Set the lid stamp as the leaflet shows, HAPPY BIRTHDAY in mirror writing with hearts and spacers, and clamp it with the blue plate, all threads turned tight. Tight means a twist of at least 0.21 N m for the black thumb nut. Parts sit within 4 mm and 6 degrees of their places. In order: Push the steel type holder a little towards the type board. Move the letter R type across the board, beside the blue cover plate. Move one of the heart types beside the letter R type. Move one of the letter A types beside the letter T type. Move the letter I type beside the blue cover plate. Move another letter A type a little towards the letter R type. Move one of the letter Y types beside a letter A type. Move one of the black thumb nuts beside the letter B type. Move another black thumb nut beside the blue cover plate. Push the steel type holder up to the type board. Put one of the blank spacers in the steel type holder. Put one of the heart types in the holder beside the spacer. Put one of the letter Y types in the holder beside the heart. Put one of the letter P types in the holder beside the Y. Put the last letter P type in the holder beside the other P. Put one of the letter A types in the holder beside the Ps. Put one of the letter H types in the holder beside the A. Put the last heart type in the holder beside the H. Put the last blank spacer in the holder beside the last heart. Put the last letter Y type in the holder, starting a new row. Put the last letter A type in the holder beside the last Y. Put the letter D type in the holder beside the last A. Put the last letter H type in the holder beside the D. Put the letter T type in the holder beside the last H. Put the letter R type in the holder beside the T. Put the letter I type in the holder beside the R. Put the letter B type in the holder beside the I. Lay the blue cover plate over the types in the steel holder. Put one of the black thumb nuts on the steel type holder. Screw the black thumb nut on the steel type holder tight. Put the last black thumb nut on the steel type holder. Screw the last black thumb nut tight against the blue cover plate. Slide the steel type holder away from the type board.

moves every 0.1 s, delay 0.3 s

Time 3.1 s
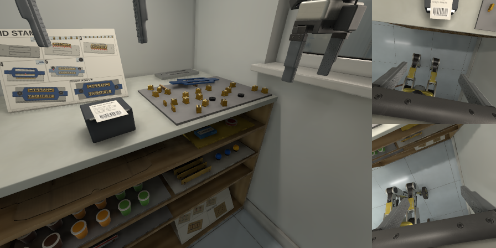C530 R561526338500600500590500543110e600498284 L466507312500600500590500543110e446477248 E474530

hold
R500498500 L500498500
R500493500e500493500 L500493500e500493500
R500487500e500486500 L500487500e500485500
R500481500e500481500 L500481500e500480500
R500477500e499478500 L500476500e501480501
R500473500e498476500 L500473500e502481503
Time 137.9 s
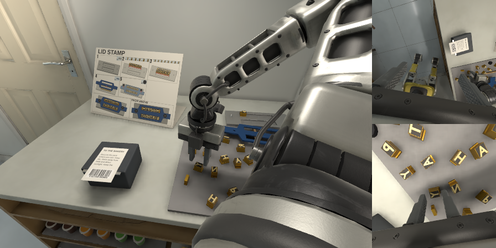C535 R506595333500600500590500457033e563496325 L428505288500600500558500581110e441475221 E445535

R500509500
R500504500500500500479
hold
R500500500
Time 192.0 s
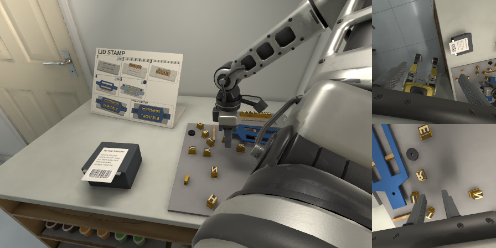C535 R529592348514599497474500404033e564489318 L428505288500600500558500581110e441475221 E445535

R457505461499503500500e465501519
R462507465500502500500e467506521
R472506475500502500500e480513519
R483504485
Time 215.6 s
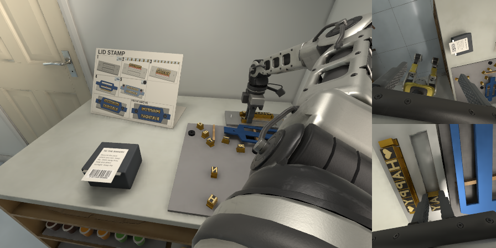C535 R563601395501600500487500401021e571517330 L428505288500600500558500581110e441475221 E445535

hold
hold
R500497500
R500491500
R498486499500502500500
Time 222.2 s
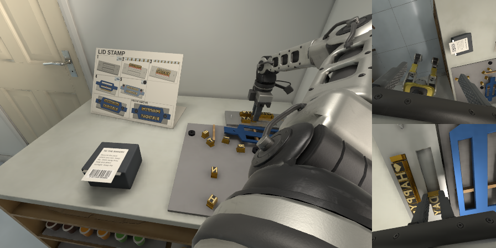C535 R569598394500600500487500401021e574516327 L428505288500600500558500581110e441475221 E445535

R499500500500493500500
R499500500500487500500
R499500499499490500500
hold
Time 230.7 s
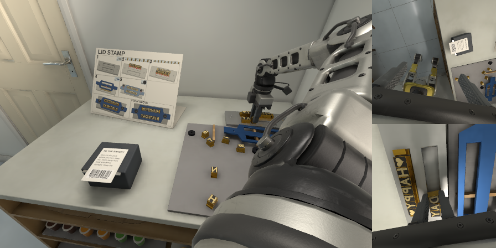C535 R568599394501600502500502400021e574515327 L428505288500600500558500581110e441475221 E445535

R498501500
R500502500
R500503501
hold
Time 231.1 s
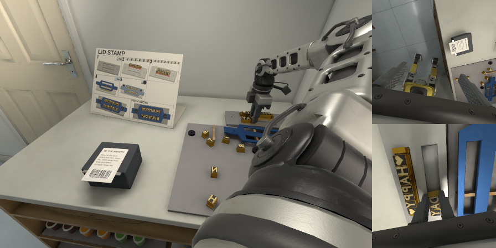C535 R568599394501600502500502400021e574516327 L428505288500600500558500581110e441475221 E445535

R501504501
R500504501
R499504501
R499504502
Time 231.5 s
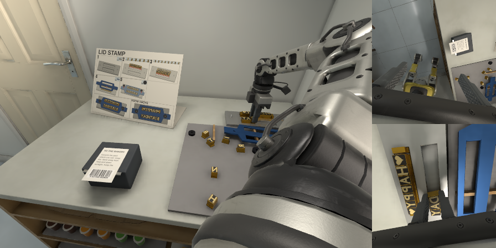C535 R568599394500600500500500400021e574517328 L428505288500600500558500581110e441475221 E445535

hold
R498504502
R498504503
hold
R498505501
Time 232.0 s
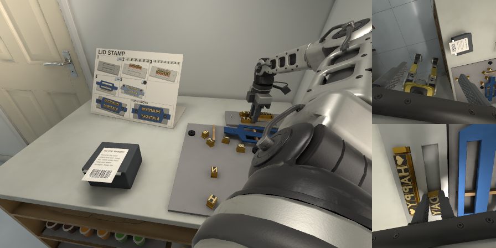C535 R568599395500600500500500400021e573517328 L428505288500600500558500581110e441475221 E445535

R498505501
R499504501
R500505501
hold
R501504500
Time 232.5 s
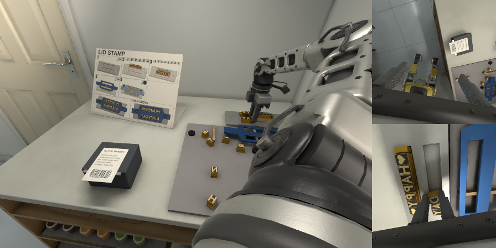C535 R567599396501600500500500400021e573518329 L428505288500600500558500581110e441475222 E445535

R501504499
R502504498
hold
R502505498
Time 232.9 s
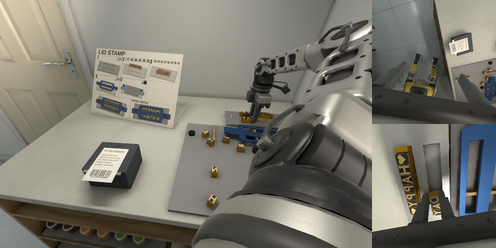C535 R568599395500600500500500400021e573518329 L428505288500600500558500581110e441475221 E445535

R501504497499501499500
R501504497499502499500
R501504498
R502505499499498500500
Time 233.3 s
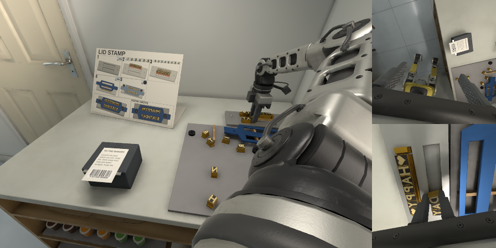C535 R568599395500600501500501400021e574517328 L428505288500600500558500581110e441475221 E445535

R501504499499496500500
R500504498499498499500
R500504499499501499500
R500505499499503499500
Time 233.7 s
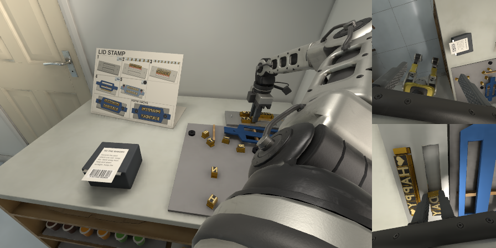C535 R568599395499600501501501400021e574517328 L428505288500600500558500581110e442475221 E445535

R500504499499503500500
R500504499499500500500
R500505500499497500500
R500504500499497499500
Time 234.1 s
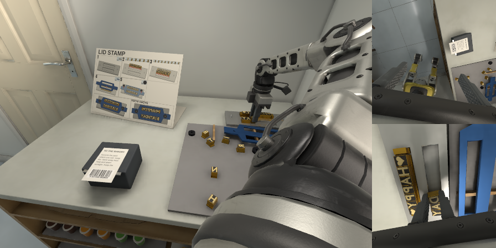C535 R568599395500600501499501400021e574517328 L428505288500600500558500581110e441475221 E445535

R500504500499500499500
R500504500499503500500
hold
R501505500499500500500
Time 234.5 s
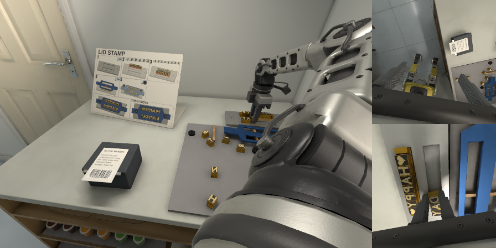C535 R568599395500600501501501400021e574517328 L428505288500600500558500581110e441475221 E445535

R501504500499497500500
R501504500500497499500
R500504500500499499500
R500505499499502499500
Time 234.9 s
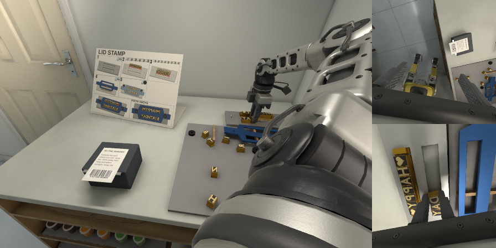C535 R568599395500600500500500400021e574517328 L428505288500600500558500581110e441475221 E445535

R500504499499504500500
R500504499499502500500
R500504499499498500500
R499505499499496499500
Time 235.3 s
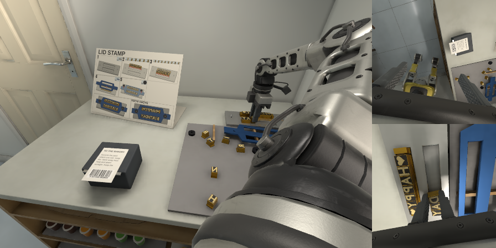C535 R568599395500600501499501400021e574517328 L428505288500600500558500581110e441475221 E445535

R499504499
R499504499499501500500
R498505500499503501500
hold
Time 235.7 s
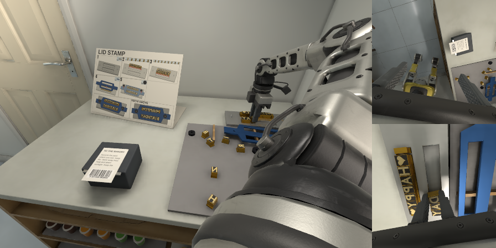C535 R568599395501600501501501400021e573517328 L428505288500600500558500581110e441475221 E445535

R499504501499499500500
R499504501499497500500
R500504501500497500500
R500504501500500500500
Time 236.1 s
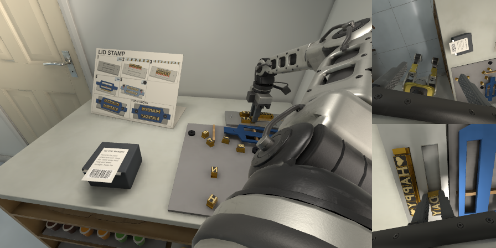C535 R568599395500600501498501400021e573517328 L428505288500600500558500581110e441475221 E445535

R500504501500503500500
R501505500
R502504499500500499500
R502504499499497499500
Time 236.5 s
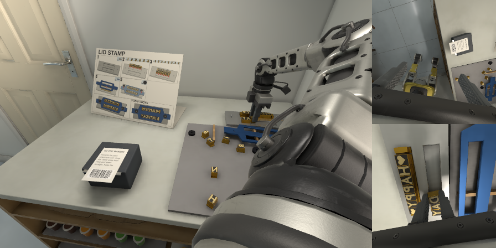C535 R568599395500600500500500400021e573518329 L428505288500600500558500581110e441475221 E445535

R502504498499497499500
R502504497499500499500
R501504496499503499500
R500504497499503500500
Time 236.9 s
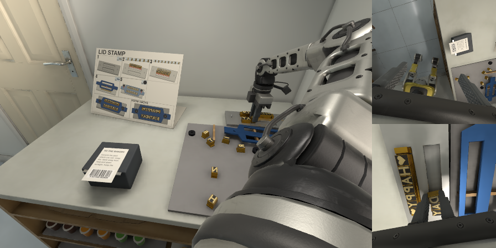C535 R568599395500600501501501400021e574517328 L428505288500600500558500581110e441475221 E445535

R499505498499501500500
R499505498499498500500
R498504499498496499500
R497505499498498500500
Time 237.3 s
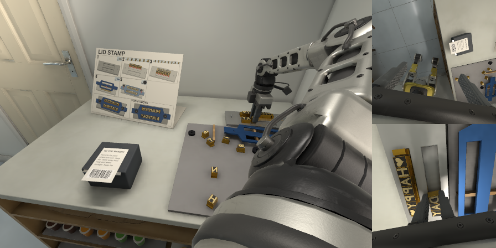C535 R568599395500600501499501400021e574516328 L428505288500600500558500581110e441475221 E445535

R496505500499502500500
R497505501499504500500
R498504501499501500500
R498505502500498501500
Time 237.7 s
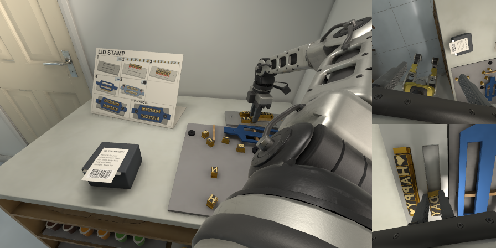C535 R568599395501600501501501400021e573517328 L428505288500600500558500581110e441475221 E445535

R498505503500496501500
R499504503
R499504503500501500500
R499504502500504500500
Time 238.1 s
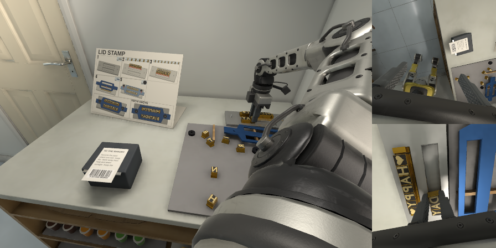C535 R567599395500600501500501400021e573517328 L428505288500600500558500581110e441475222 E445535

R500504501
R501504500500499500500
R502505500500496500500
R503504499
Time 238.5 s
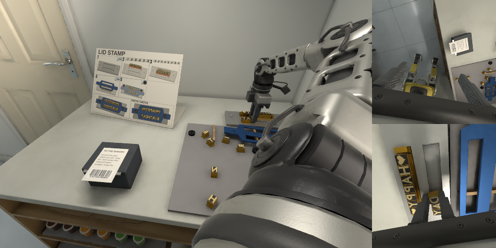C535 R568599396500600501498501400021e573518329 L428505288500600500558500581110e441475221 E445535

R503504498499500499500
R503504498499503499500
R503505498499503499500
R502504497499500500500
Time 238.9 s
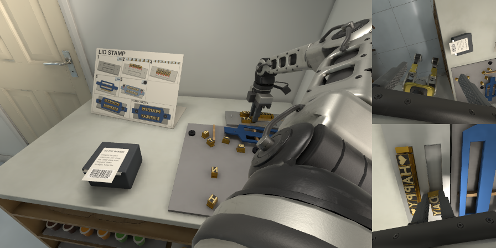C535 R568599396500600501501501400021e573518328 L428505288500600500558500581110e441475221 E445535

R501504496499497500500
R500504497499497499500
R500505497499500499500
R499505498499503500500
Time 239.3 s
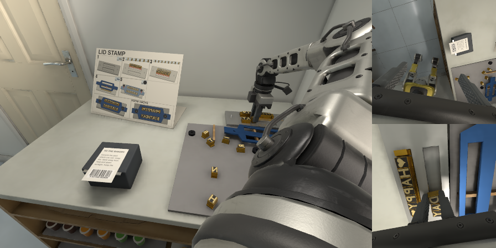C535 R569599395500600501500501400021e574517328 L428505288500600500558500581110e441475221 E445535

R497504498498503500500
R497504497498501500500
R497505498499497500500
R497505499499496500500
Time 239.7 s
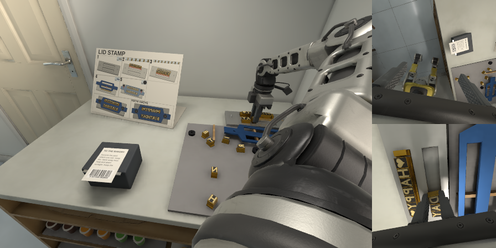C535 R569599395500600502499502400021e574516328 L428505288500600500558500581110e441475221 E445535

hold
R497505499499502501500
R496505500499503501500
hold
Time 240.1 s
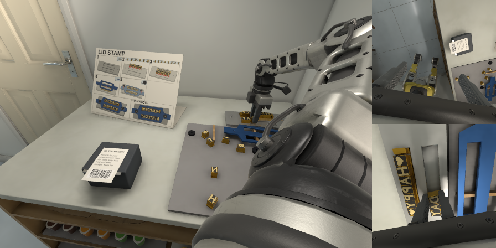C535 R568599394501600501501501400021e574516328 L428505288500600500558500581110e441475221 E445535

R498504501499498500500
R497504501499496501500
hold
R496505501
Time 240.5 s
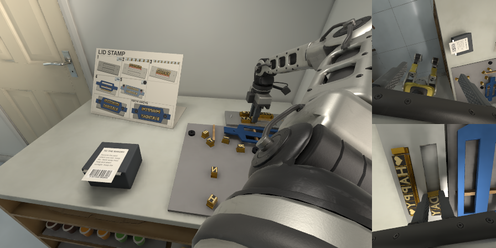C535 R567599395501600501499501400021e573516328 L428505288500600500558500581110e441475221 E445535

hold
hold
R498501501500501501500
R497501501499502502500
R498500501500507502500
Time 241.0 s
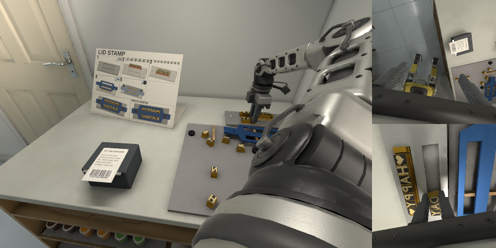C535 R567599395501600500501500400021e573517328 L428505288500600500558500581110e441475222 E445535

R499500500500511501500
R500500500500510501500
R500500501500507500500
hold
